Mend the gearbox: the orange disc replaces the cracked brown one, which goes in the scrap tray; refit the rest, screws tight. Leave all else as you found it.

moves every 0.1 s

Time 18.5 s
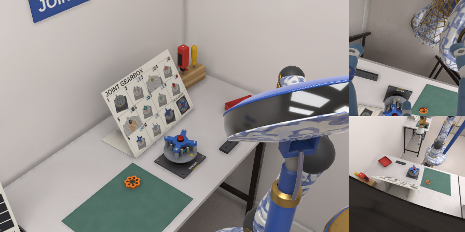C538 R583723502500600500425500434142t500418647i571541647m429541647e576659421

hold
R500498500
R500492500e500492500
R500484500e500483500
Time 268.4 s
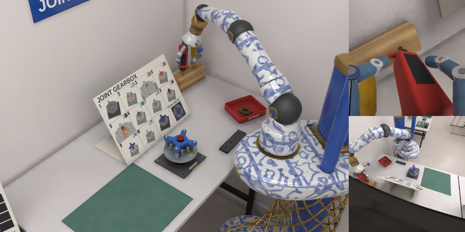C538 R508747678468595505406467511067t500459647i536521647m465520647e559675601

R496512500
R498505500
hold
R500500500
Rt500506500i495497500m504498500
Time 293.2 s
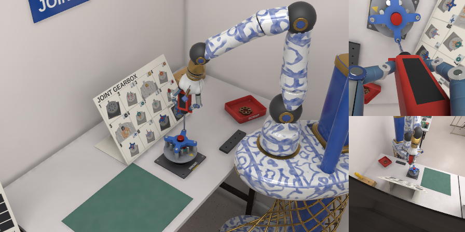C538 R507725561482596522434472570037t500474644i527519645m487514644e590629535

R499508500500497499500
R499508501500492499500
R499508501500490499500
R499506501500490499500
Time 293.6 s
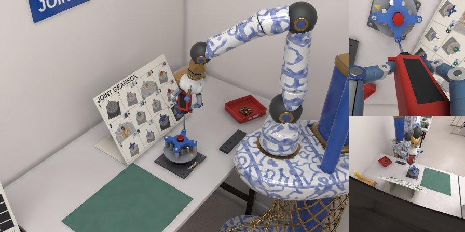C538 R507725561481596520428472563037t500473644i526520645m485513644e590629535

R499500501500493499500
R499493502
R500486506500502500500
R503482513500504500500
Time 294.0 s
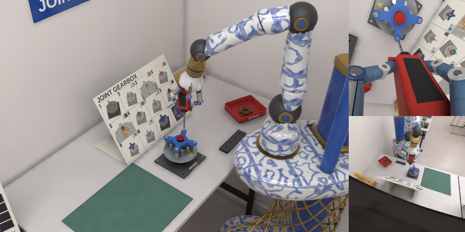C538 R507723562480596519424473559037t500473644i526519645m486512644e592629535

R506488528500506500500
R507495543500508500500
R509499551500509500500
R510500554501510500500
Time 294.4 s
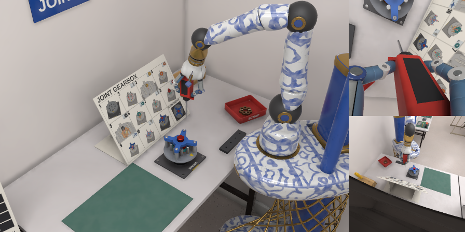C538 R510720577483596520431473567037t500473644i526519645m486512644e591629536

R510503554501510500500
R509505553501509500500
R510507553501509500500
R510508553501510500500
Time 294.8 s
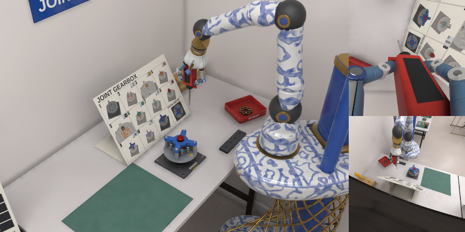C538 R514722600486596523440473576037t500473644i526519645m486512644e583630541

R510509554501510500500
R509509554501510500500
R508509554501510500500
R506508554501510501500
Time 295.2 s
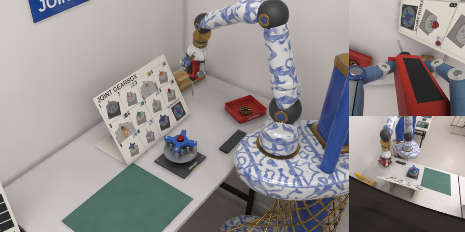C538 R518725619489596524450474583037t500473644i526519645m485512644e572633549

R500506554501509501500
R494504554501509500500
R489503553501509500500
R486503554501510500500
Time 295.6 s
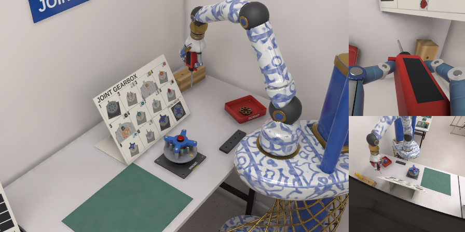C538 R517728644493596526463474589037t500473644i526519645m485512644e560641562

R486502554501510501500
R486502553501509501500
R486503552501508501500
R486504548501508501500
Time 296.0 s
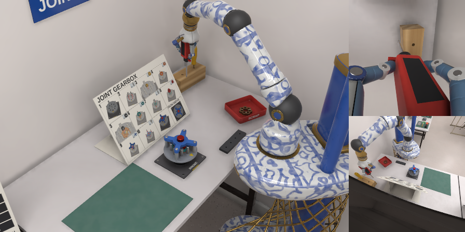C538 R512729666497596526475474593037t500473644i526519645m485512644e550656578

R489506538501507501500
R493508525501505501500
R496505512
hold
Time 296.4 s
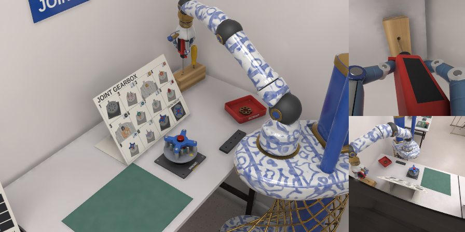C538 R509732678499596526483474595037t500473644i526519645m485512644e547669589

R499498500501500500500
hold
hold
R501505500501500501500
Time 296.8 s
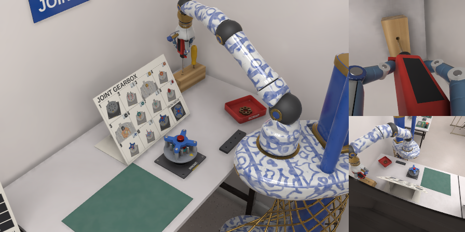C538 R509732678499596527483473595037t500473644i526519645m485512644e547669589

R501512500
R500517499501500501500
R500520498501500501500
R502525497502499501500
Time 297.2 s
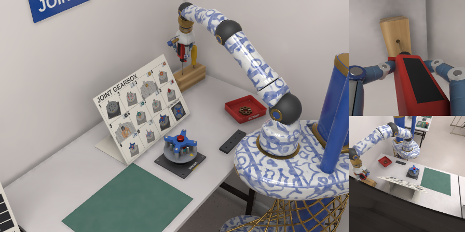C538 R509739678498596528483472594037t500473644i526519645m486512644e546668588

R502529497502499501500
R501525498502499501500
R501518499
R501508499
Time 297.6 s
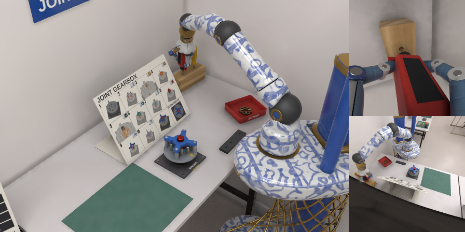C538 R509750677496595530482469594036t500473644i526519645m486512644e545669587

hold
hold
R501500500t500515494i479486491m518488489
Rt500499500i499500500m501500500
Ri501500500m499500500
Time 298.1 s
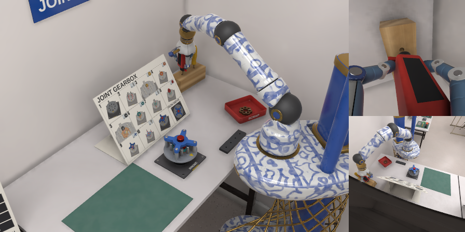C538 R509750677496595530482469593040t500471645i527521646m484513645e545669587

Rt500499500i501500500m499501500
Rt500499500i501500500m499501500
R500500500t500498500i501500500m498501500
Rt500490501i508502500m487505500
Rt500489501i510502500m484506501
Rt500492501i511501500
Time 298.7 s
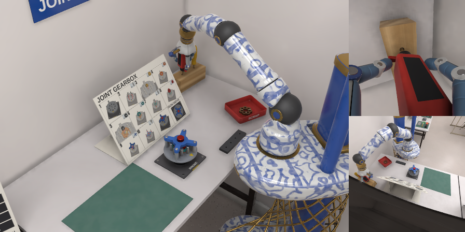C538 R509750677496595530482469594057t500463646i534522646m475517646e545669587

Rt500498501i508500500m491503501
Rt500500501
hold
hold
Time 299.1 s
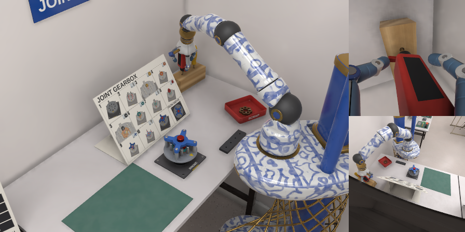C538 R509750677496595530482469593068t500460647i542522646m466520647e545669587

R499489497t500494500i506503500m494503500
R499476495i506504500
R498462492i501502500
R497454490i496500500
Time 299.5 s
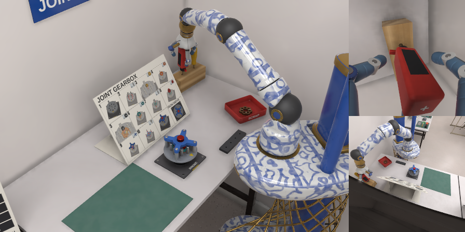C538 R509739675496595531482469593079t500455647i546525646m461522647e546665585

R496449489500500500500t500499500i494498500
R498450486500500501500i495498500
R505459475501499502500
R512468461501498503500
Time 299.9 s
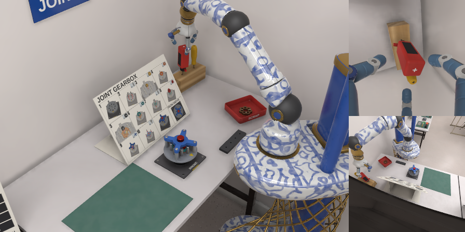C538 R509721667493594532482467593076t500454647i540523646m461523647e550655577

R516477451501498503500
R518482448501498503500
R518486447501498503500
R519486447500498503500
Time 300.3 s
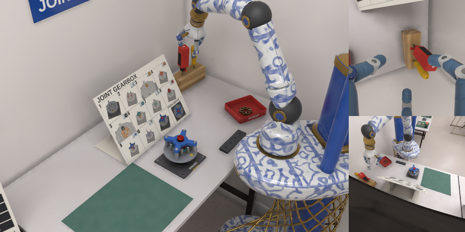C538 R516713645487593534481464591076t500454647i540523646m461523647e563638558

R516487446500498503500
R512488446500497502500t500497500i502501500m497502500
R501493445501497503500t500492500i507504500m492504500
R490498447501498503500t500486500i512507500m488507500
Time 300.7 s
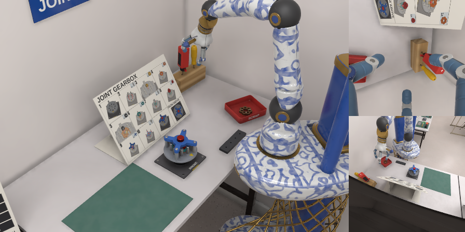C538 R520709626482592535479461590081t500451647i542524647m458524647e581630544

R478503449501498503500t500483500i515509500m485509500
R470506453500497503500t500485500i513508500m487508500
R465508456500497503500i509505500
R464509457501498503500
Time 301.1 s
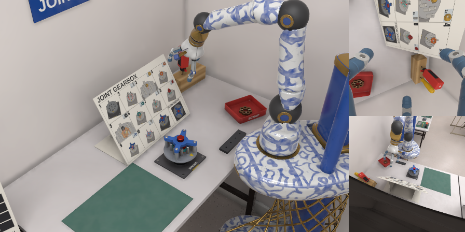C538 R506712604476590536478458588118t500433647i558534647m442533647e586629539

R463510457501498504500
R464509457501497504500
R464509457501497504500
R464509457501497504500
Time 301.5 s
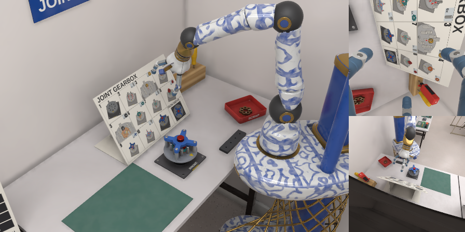C538 R491716586470588537478455587120t500432647i559534647m442534647e581630538

R464509457501497504500
R464509458501497504500
R464509457501498504500
R464509457501498504500
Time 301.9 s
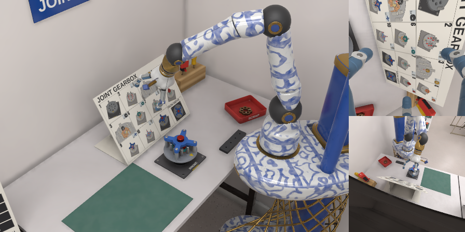C538 R475719568464585538478453585120t500432647i559534647m442534647e572632535

R465509457501497503500e474508493
R465509457501497504500
R464510458501497504500
R464510458502497504500
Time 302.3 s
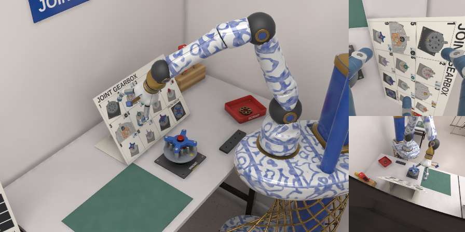C538 R462723552460583538477450584120t500432647i559534647m442534647e560636531

R464509458502497504500
R464509458501497504500
R464510458501497504500
R463511459501498504500
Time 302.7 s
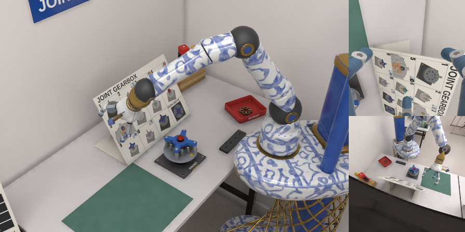C538 R445727533454580538476447582120t500432647i559534647m442534647e548643523

R462515463502497505500
R463520471502497505500
R467523482
R472525493
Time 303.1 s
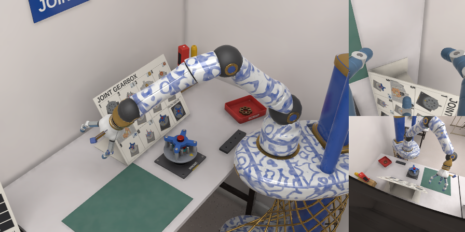C538 R430735522450577539477445580120t500432647i559534647m442534647e536654515

R477527504500499502500e479522501
R481527511
R484528516500499501500
R486527516
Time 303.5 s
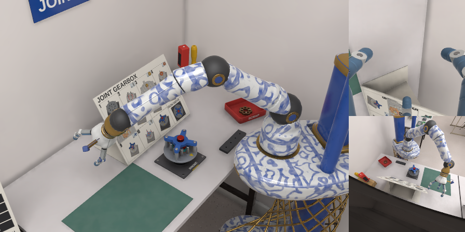C538 R422747526449577539477444580120t500432647i559534647m442534647e527664516

R488524515
R490518512
R494511507
R498504503
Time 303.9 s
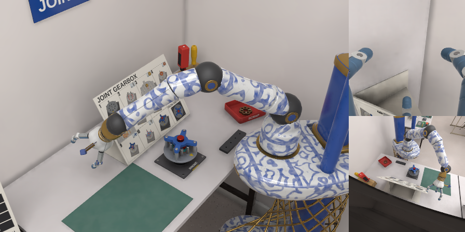C538 R419754530448577539477444580120t500432647i559534647m442534647e523670517

hold
hold
R504500505
R507500509
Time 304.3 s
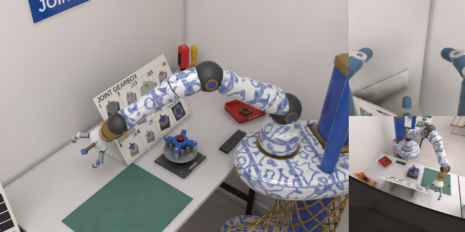C538 R419754530448576539477444580120t500432647i559534647m442534647e523669517

R508499510
R506499508
R505500508
R506499510
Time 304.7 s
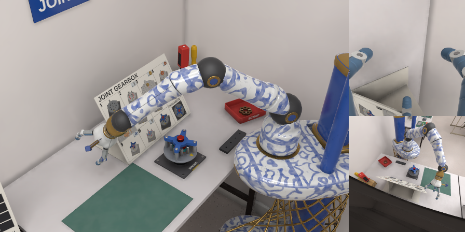C538 R422754534448576538477444580119t500432647i559534647m442534647e525666518

R506499511
R506500511m499500500
R506500510
R506500510
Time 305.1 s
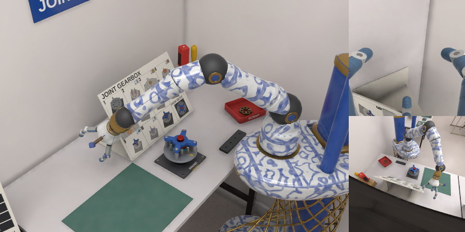C538 R425754539448576538477444580120t500432647i559534647m442533647e526664520

R506499510m498501499
R506500511
R506500511
R506500510
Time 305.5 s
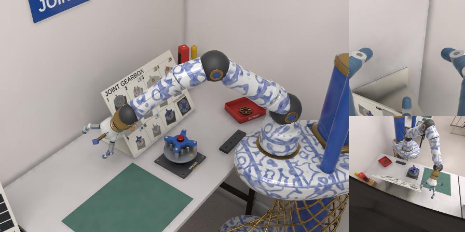C538 R427754543448576538477444580120t500432647i559534647m441534646e527662521

R504499506
hold
hold
hold
R497498493
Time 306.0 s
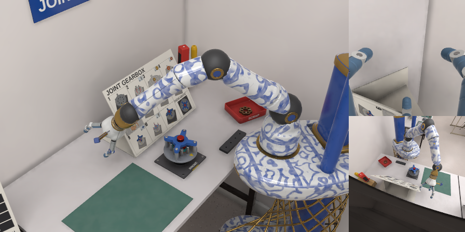C538 R428754544448576539477444580120t500432647i559534647m441534646e528661521

R495494486
R499486482m500500501
R505478483
R512470485
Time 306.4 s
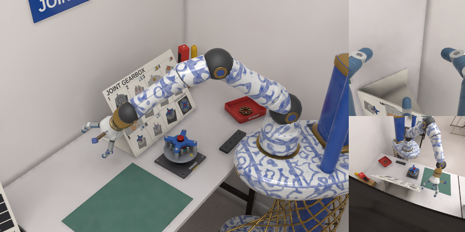C538 R428747537448576538477444580121t500432647i559534647m440534647e530659520

R516465485m501499500
R519463486e523477503
R519462485
R518463486
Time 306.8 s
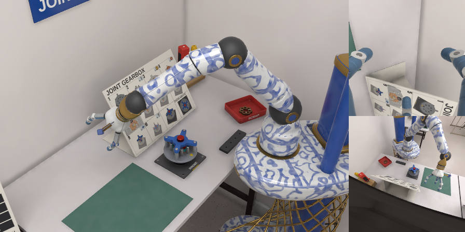C538 R436732531448576538477444580120t500432647i559534647m441534647e539650520

R516466486
R513473489
R509481493
R504490497
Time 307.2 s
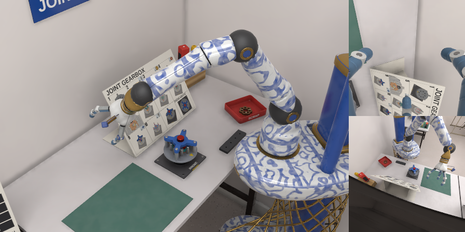C538 R441722527448576538477444580120t500432647i559534647m441534647e547644520

R502497499
hold
R500500500
hold
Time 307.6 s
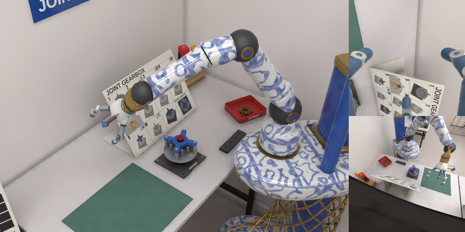C538 R441721527448576538477444580120t500432647i559534647m441534647e547644520

hold
hold
hold
hold
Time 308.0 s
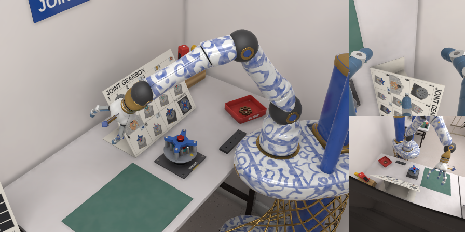C538 R441721527448577538477444580120t500432647i559534647m441534647e547644520

done
